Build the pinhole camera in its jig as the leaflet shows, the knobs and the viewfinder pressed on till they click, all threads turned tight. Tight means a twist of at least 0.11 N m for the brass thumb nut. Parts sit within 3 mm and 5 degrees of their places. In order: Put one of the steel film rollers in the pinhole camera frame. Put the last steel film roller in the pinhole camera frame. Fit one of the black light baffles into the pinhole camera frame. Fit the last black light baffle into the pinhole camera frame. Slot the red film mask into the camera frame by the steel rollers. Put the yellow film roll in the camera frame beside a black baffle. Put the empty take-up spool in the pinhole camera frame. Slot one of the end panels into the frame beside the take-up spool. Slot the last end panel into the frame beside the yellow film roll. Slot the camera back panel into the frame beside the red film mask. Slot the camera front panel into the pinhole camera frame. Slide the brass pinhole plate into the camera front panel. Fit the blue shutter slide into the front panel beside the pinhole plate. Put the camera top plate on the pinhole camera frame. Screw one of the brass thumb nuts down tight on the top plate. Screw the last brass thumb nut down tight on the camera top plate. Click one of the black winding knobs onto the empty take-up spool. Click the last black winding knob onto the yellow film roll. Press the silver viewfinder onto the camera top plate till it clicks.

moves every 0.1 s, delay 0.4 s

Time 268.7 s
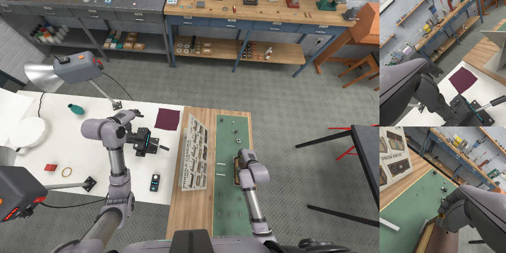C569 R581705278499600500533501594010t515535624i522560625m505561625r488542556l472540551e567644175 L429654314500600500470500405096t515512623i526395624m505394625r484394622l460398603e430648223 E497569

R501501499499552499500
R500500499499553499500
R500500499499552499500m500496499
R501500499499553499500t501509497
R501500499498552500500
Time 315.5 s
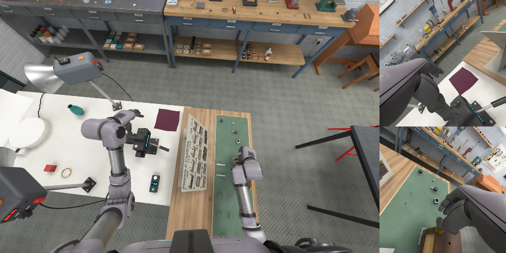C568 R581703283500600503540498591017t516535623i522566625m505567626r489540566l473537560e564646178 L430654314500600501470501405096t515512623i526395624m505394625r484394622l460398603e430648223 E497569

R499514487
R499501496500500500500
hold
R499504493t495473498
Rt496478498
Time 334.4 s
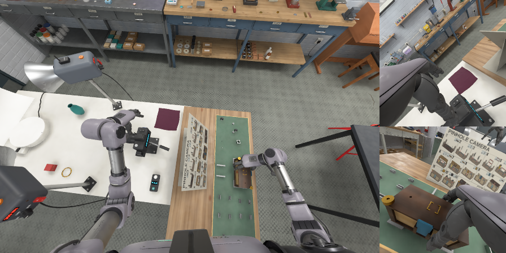C569 R587714261494597475401497511096t515488623i525601625m505600625r489541564l473538558e606637201 L430654313500600500470500405096t515512623i526395624m505394625r484394622l460398603e430648223 E497569

R500488500
R501478500
R501468502502501499500
R499466503504503499500
R496478506509507498500
R494489509512509497500
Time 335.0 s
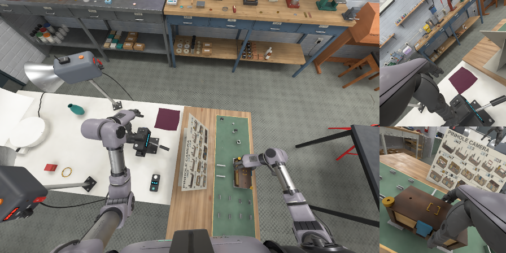C569 R587710261495597475401497511093t516492624i525601625m505600625r489540566l473538559e609634199 L430654313500600500470500405096t515512623i526395624m505394625r484394622l460398603e430648223 E497569

R494496509512509497500
R496498508511508497500
R497499505508506498500
R498499503505504499500
R499500502
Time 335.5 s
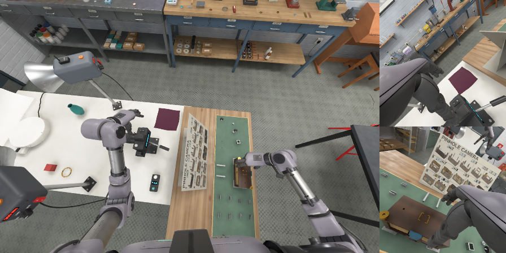C569 R585699265497599489402500521093t516492624i525601625m505600625r489540566l473538559e620623192 L430654313500600500470500405096t515512623i526395624m505394625r484394622l460398603e430648223 E497569

R499500501501500500500
hold
hold
R500501502500501500500t499503500i500497500m500497500
R499502504500503500500t499506500i499494500m500494500
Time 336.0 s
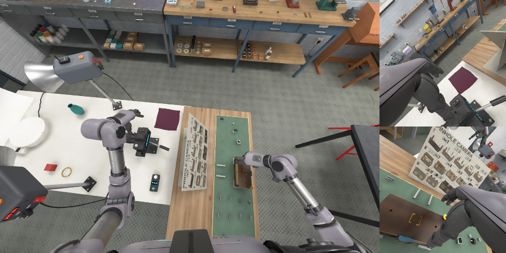C569 R584698267500600499404500528093t516492624i525601625m505600625r489540566l473538559e620622189 L430654313500600500470500405096t515512623i526395624m505394625r484394622l460398603e430648223 E497569

R498502504500503500500t500509500i499491500m500491500
R498502504500503500500t500510500i499490500m500489500
R498502504500503500500t500511500i499490500m500489500
R498502504501503500500t500511500i499489500m500489500
R498502504501503499500t500511500i499489500m500489500
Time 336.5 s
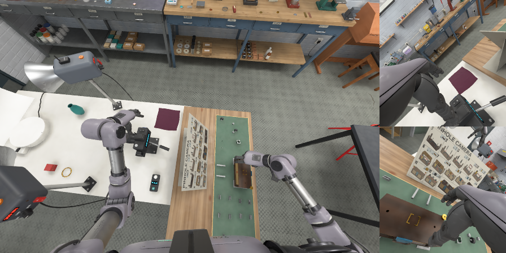C569 R584699269500600500405500531082t515498624i525595626m505595625r489540566l473538559e619623189 L430654313500600500470500405096t515512623i526395624m505394625r484394622l460398603e430648223 E497569

R498502504500503500500t500511500i499489500m500488500
R498501505500503500500t500510500i499489500m500488500
R498501505500503500500t500510500i499489500m500490500
R497502504500503500500t500509500i499495500m500496500
R498502504500504500500t500503500i500496500m500497500
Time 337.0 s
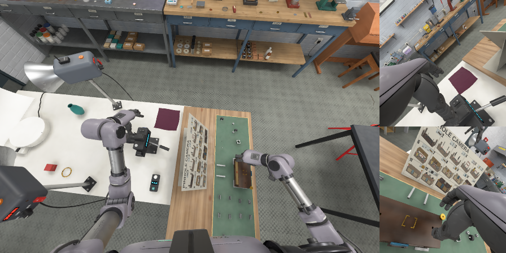C569 R583700271500600500407500536048t515514625i523578626m505578625r489540566l473538559e616626189 L430654313500600500470500405096t515512623i526395624m505394625r484394622l460398603e430648223 E497569

R499502504t500503500
R498502504500503500500t500504499i500496499m500496499r500500499
R497502504501503500500t500501500i500499500m500499500r500499500
R498501504501503499500t500501500
R498501504500503499500
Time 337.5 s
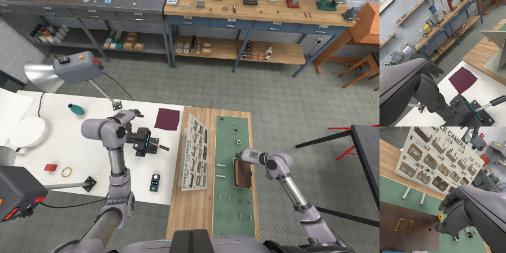C569 R582701273500600500409500541029t515524625i522568626m505568625r489540566l473538559e613629189 L430654313500600500470500405096t515512623i526395624m505394625r484394622l460398603e430648223 E497569

R498501505500503500500i500501500
hold
R500501500500501500500
hold
R500500500
